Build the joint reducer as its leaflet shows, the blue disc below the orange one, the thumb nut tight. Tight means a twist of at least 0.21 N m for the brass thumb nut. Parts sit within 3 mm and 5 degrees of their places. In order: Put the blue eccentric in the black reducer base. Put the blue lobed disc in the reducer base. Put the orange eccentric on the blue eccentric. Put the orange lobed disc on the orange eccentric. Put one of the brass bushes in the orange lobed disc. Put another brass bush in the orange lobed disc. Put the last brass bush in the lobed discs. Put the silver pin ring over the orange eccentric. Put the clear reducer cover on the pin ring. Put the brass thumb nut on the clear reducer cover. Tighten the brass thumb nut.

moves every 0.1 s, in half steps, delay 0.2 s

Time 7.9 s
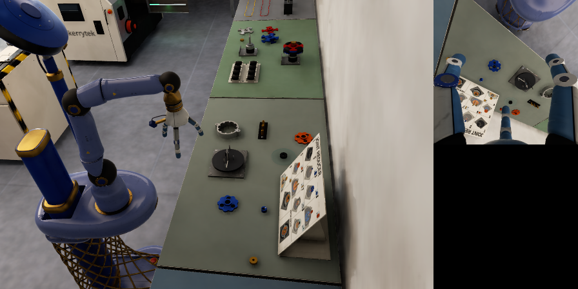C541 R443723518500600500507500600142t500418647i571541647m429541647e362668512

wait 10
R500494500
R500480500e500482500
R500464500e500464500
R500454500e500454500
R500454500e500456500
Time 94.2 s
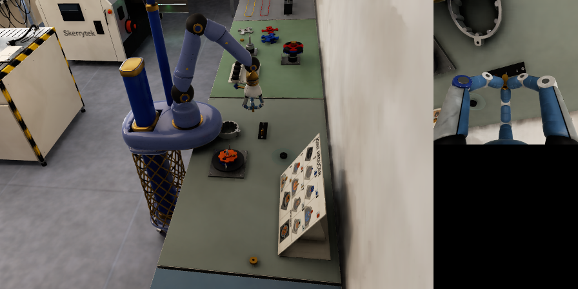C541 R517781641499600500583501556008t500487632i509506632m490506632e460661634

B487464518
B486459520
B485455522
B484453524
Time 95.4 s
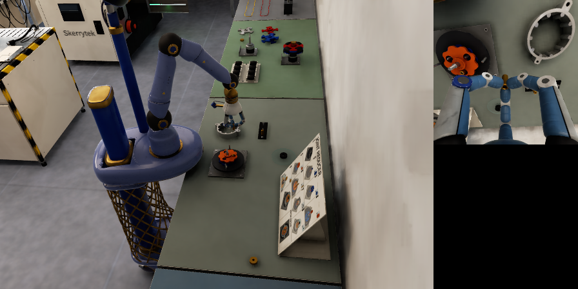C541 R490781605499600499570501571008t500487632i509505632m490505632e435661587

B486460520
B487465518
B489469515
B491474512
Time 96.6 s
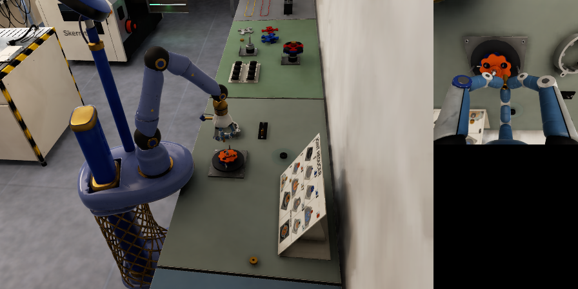C541 R480781586499600499563501577008t500487632i509505632m490505632e426661564

R501528491500502500500
R499542492
R499548496502502499500
R500540500
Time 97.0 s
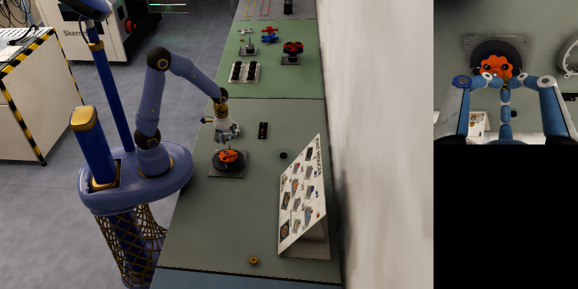C541 R480785585499600499564501577008t500487632i509505632m490505632e428662565

R500526500
R500512500
hold
R500500500
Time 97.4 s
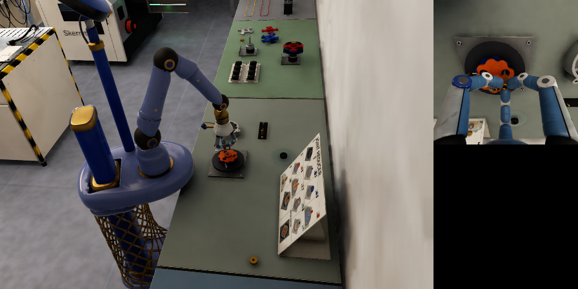C541 R480792585499600500564500577008t500487632i509505632m490505632e434664568

hold
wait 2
R501512497498498501500
R503524497
R501528497
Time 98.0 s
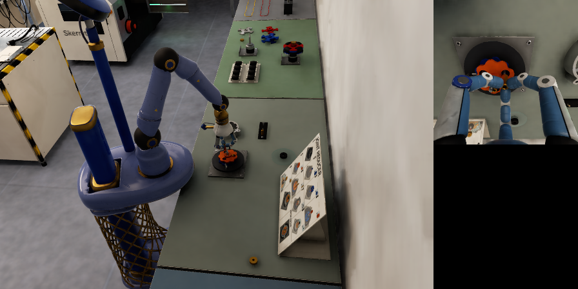C541 R480793585499600500564501577008t500487632i509505632m490505632e435665568

R499524498
R500522500
R500520500
R500512500
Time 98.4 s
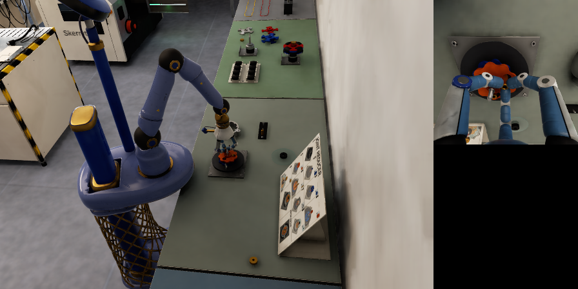C541 R480798584499600499564501577008t500487632i509505632m490505632e438667569

hold
R500500500
hold
Ri496498498m504498498
R500498500t500501499i499499499m501499499
R500496500t500499500i501500500m499500500
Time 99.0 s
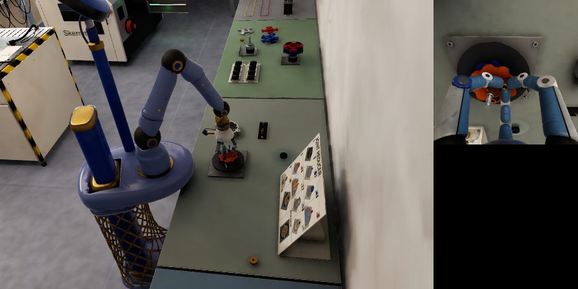C541 R480801584499600499564501577008t500487632i509505632m490505632e440668570

R500494500t500498500i501500500m499500500
R500490500t500498500i502501500m498501500
R500478500t500498500
R503462501t500494500i506504500m494503500
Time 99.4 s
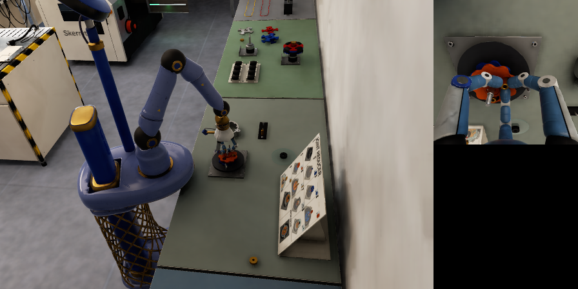C541 R480800584499600499564501577010t500485632i511506632m489506632e440668570

R509442508t500490501i510506500m490506500
R521434518t500492500
R548452541t500495500
R569478561
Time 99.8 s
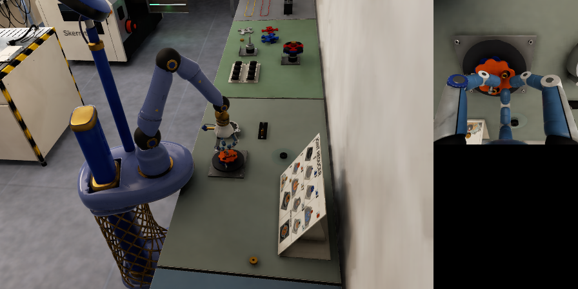C541 R481790586499600500564501577026t500477633i517510632m482509632e433664567

R582496573i502501500
R585504575
R585508575
R587510574
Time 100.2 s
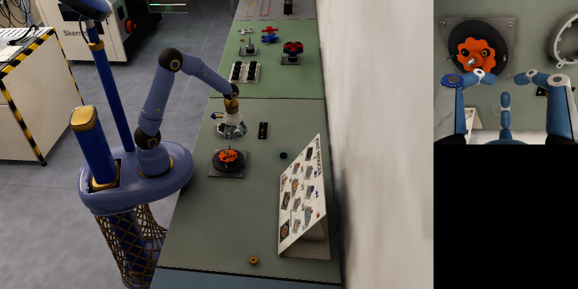C541 R496786598499600499564502577035t500474632i522512632m478512632e442670575

R585510575501500497500
R584512573
R581522570
R575536565503500497500
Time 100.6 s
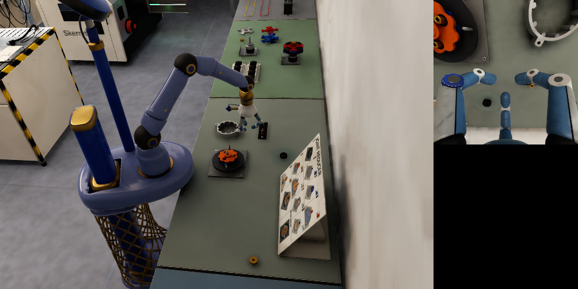C541 R513788614498600499564502577035t500474632i522513632m478512632e454683584

R557550550
R536554532
R518546515
R506534506
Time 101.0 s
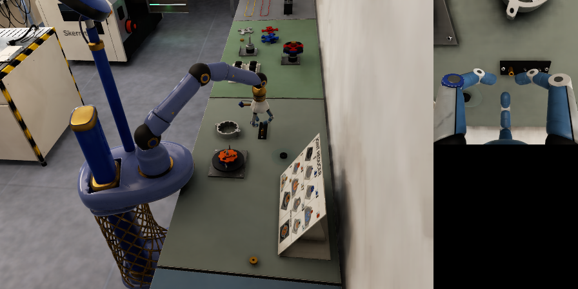C541 R527796626499600499564501577035t500474632i522513632m478512632e464700591

R503516501
hold
hold
R499500498
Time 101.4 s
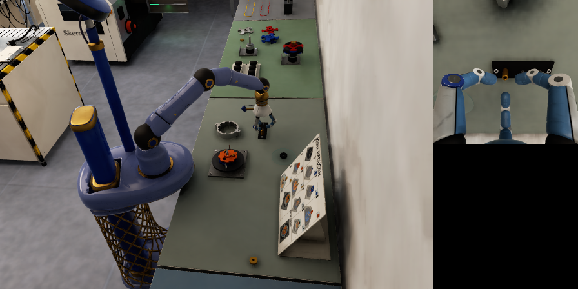C541 R529802627500600500564500577035t500474632i522513632m478512632e465703591

hold
hold
hold
R498508501t500506500i496498500m504498500
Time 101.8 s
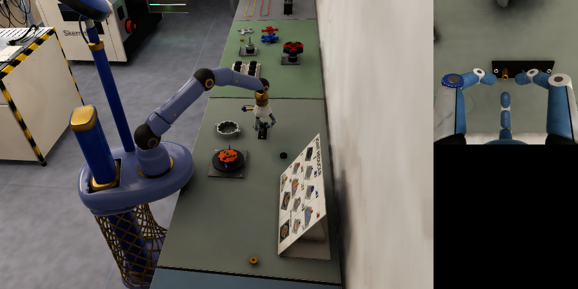C541 R529802627500600500564500577035t500474632i522513632m478512632e465702591

R498516501
R500522500i496498500
R500524500t500503500i496498500m504498500
R500520500t500502500i496498500m504498500
R500516500t500503500i496498500m504498500
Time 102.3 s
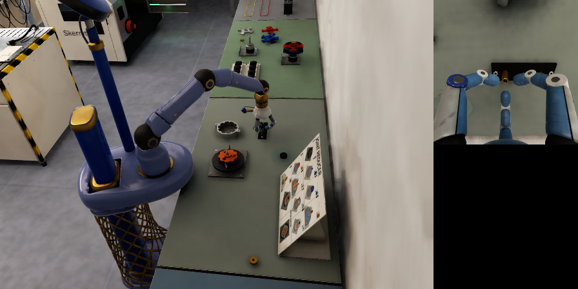C541 R529805627500600500564500577026t500480632i519511632m481510632e466704592

Rt500503500i496498500m504498500
Rt500504500i496498500m504498500
Rt500504500i496497500m504498500
Rt500504500i496497500m504498500
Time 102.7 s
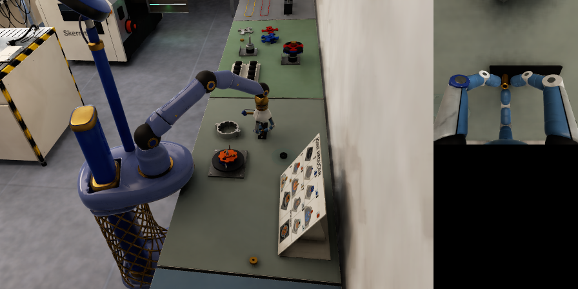C541 R529808627500600500564500577017t500483632i514508632m486508632e467706592

Rt500504500i496497500m504498500
Rt500499500i496498500m500500501
Rt500500499i498499498m502499498
Rt500503497i496498496m505497496
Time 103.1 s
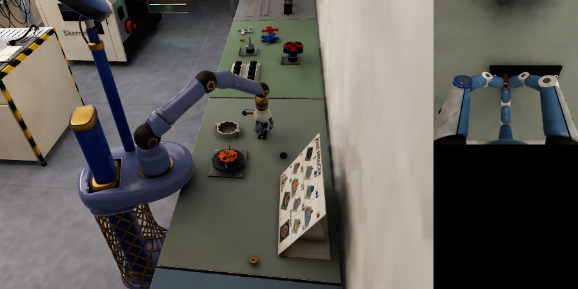C541 R529808627500600500564500577009t500487633i511506633m489506633e467706592

Rt500505497i495497495m507496495
Rt500504498i496498497m505497497
hold
hold
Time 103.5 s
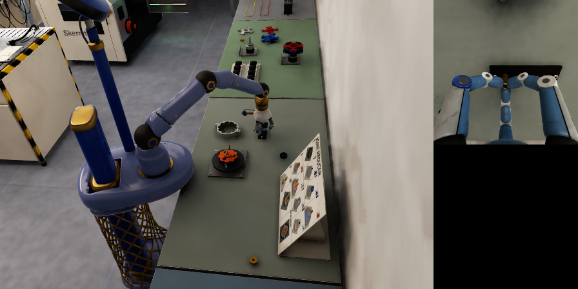C541 R529808627500600500564500577008t500487632i510505632m490506632e467706592

R500482500
R500460500
R497438499e483468499
R497422497
